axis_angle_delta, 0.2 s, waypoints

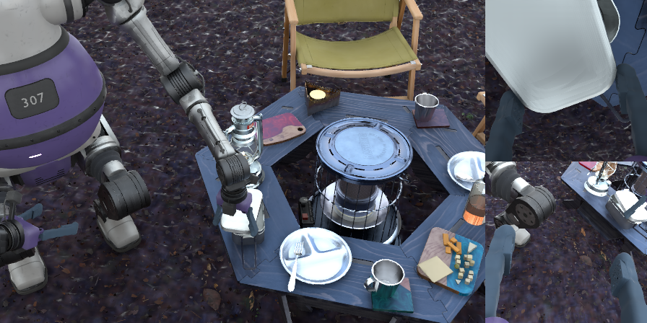R 362 -57 279, -42 78 -46, 88 47 -2, 100. L 458 376 94, 0 1 -100, 80 60 1, 97. Camera 1378 -132 1280, -64 37 -67, 51 86 -1

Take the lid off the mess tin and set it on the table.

left position: -0.1 -3.0 0.2; rotation: -0.02 0.06 -1.00 11.5; gripper: 8.8
